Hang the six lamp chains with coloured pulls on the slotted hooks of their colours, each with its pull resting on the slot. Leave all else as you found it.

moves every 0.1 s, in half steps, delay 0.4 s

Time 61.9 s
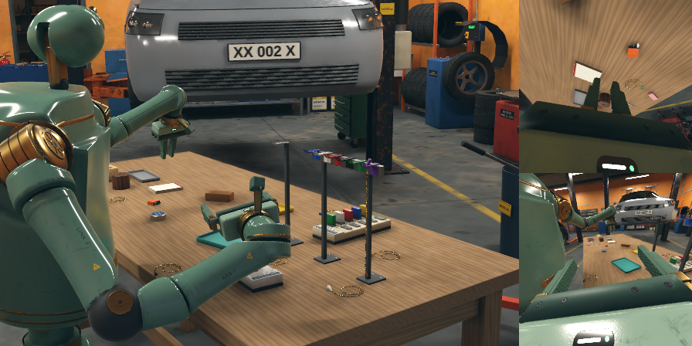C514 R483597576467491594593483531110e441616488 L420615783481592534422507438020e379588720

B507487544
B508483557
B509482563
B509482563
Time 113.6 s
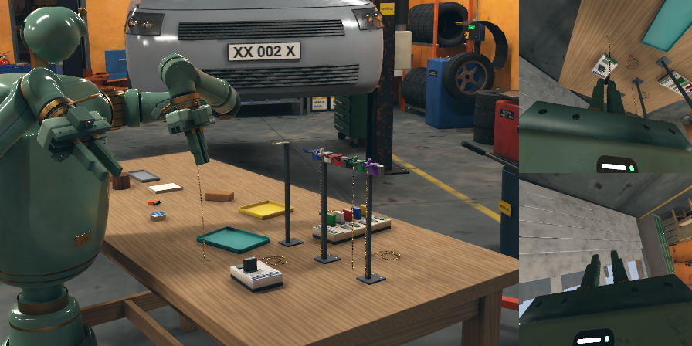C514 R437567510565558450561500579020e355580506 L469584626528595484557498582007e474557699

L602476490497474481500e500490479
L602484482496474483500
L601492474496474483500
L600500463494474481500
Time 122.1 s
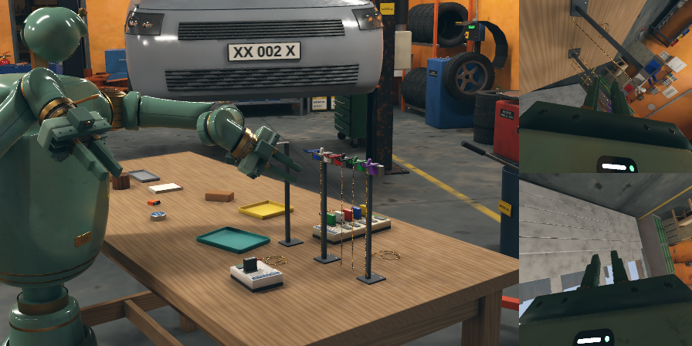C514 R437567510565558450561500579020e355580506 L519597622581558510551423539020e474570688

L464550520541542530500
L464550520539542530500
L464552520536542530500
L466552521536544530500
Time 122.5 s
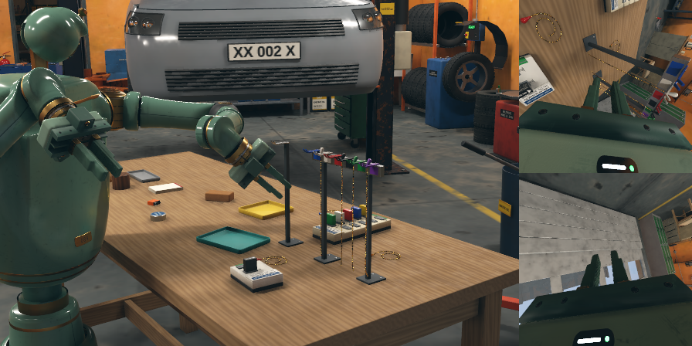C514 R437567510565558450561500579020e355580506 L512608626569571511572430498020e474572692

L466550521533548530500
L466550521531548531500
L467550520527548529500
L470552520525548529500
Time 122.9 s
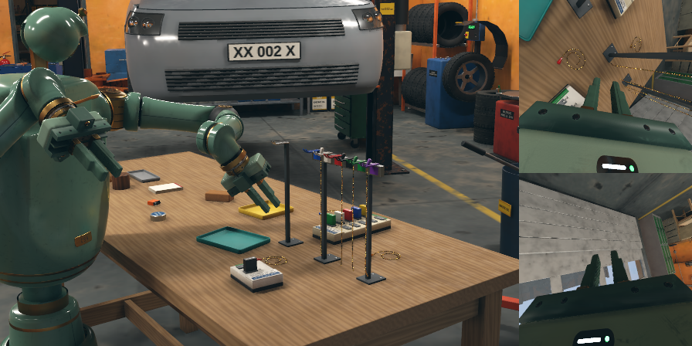C514 R437567510565558450561500579020e355580506 L504619630556582512578453458020e473575696

L473552518519544526500
L479550515515536521500
L488544513511526517500
L493536511506516510500
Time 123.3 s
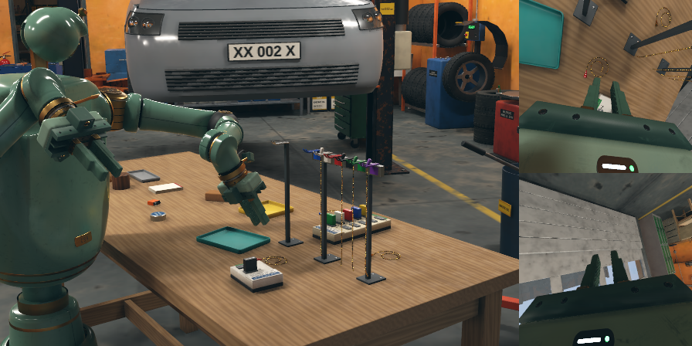C514 R437567510565558450561500579020e355580506 L498630635541590513564481426020e472579699

L498526507504508505500
L500518503501504502500
hold
L500502500
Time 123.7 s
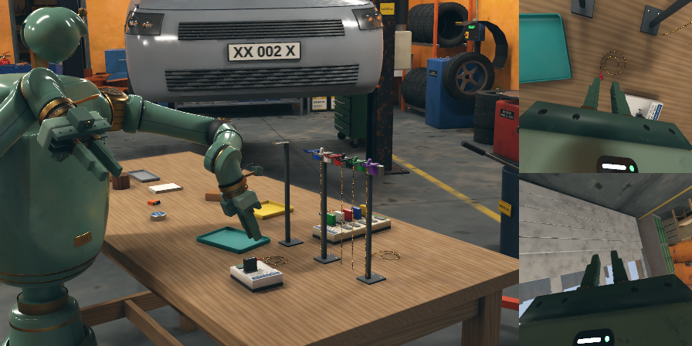C514 R437567510564558450561500579020e355580506 L495639637532594513549495413020e471584701

hold
hold
L500506500500502500500
L501516502500504500500
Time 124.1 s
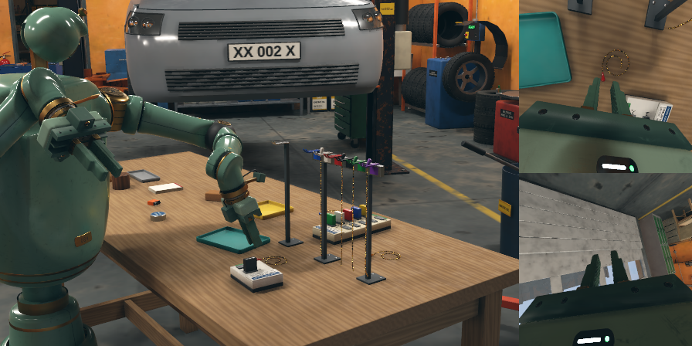C514 R437567510565558450561500579020e355580506 L495642638532594513548496412020e470585701

L503530503500508500500
L505538506502512499500
L505538506502512499500
L504532505
L502524506
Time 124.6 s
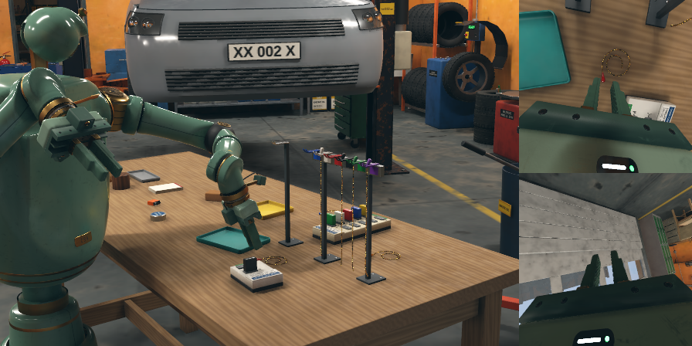C514 R437567510565558450561500579020e355580506 L495645638532594513545497411020e469588702

L500516506499502498500
L500510506
L501510504
L501512504500500503503
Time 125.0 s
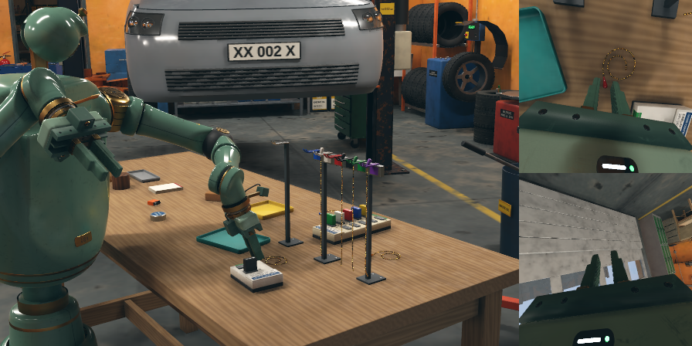C514 R437567510564558450561500579020e355580506 L496653639533594512540497409020e468591703

L501512504500500503503
hold
hold
hold
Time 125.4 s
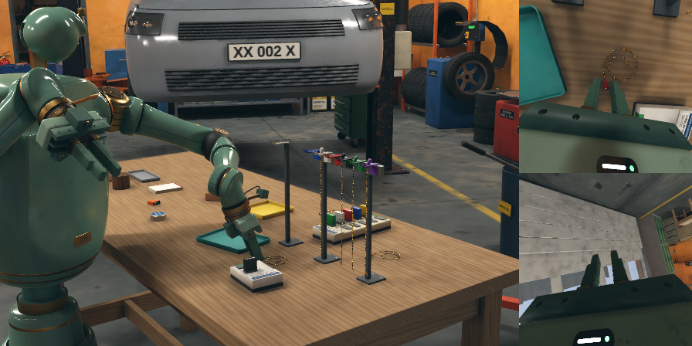C514 R436567510565558450561500579020e355580506 L496653639534594510539496408021e468592704

hold
L500508506
L500506506
L500504506
L501502507502498499478
hold
L501502504500500500500
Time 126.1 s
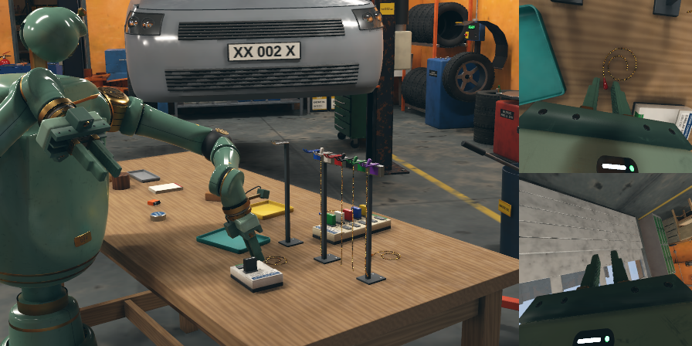C514 R436567510565558450561500579020e355580506 L496653639533594510539496408022e468592704

L500500500
hold
hold
L500496500499498498500
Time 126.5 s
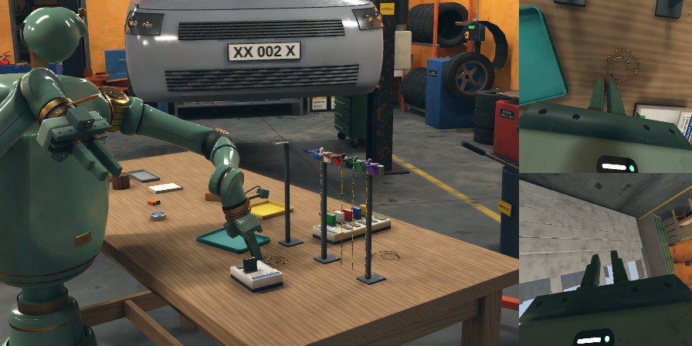C514 R437567510565558450561500579020e355580506 L496653640533594511540497408007e468592704

L500488500499496498500
L503478497497490497500
L505472496495484497500
L508466494493478495500
L510458494490470495500
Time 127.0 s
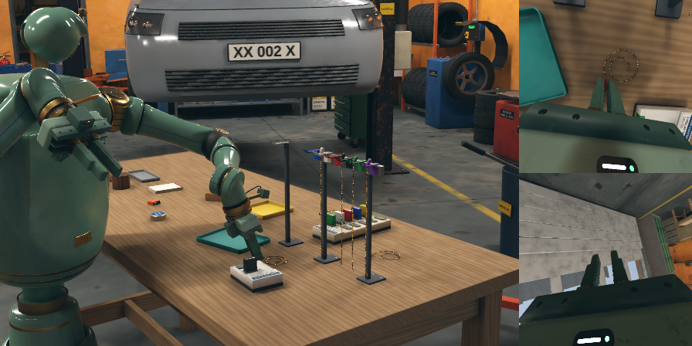C514 R437567510565558450561500579020e355580506 L496653640533594511541496409007e468591704

L512450492488462492500
L515444490485456489500
L518440487482450489500
L520438486481444487500
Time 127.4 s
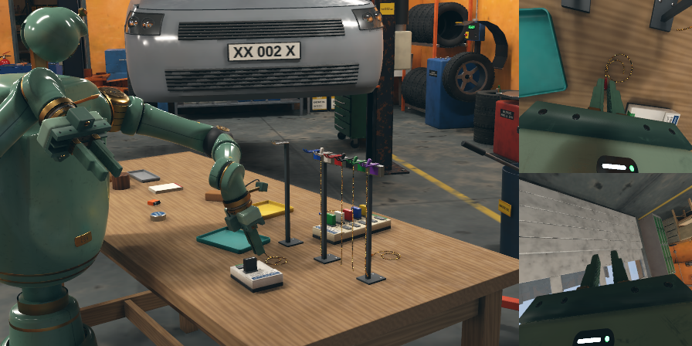C514 R437567510565558450561500579020e355580506 L498646639535593511552491415007e469588703

L520438486478442487500
L520438486477440485500
L520436486476440484500
L521436485475440482500
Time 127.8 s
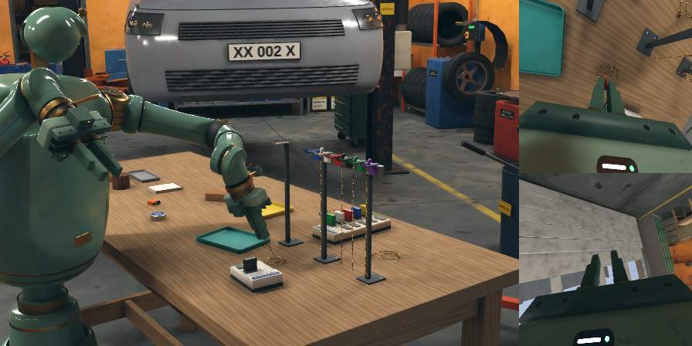C514 R437567510565558450561500579020e355580506 L501635636538592513575477438007e471582700

L521438485475442482500
L521438485473442484500
L520438486473442484500
L520438486470442483500
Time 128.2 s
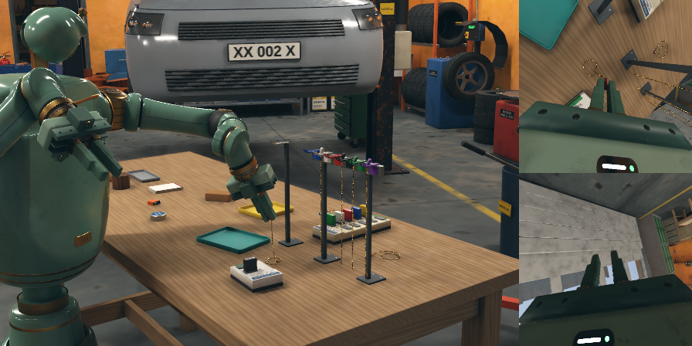C514 R437567510564558450561500579020e355580506 L506622633543589515590461480007e473573696

L520438486470442483500
L522436486470442483500
L523438483469444482500
L523440483469444482500
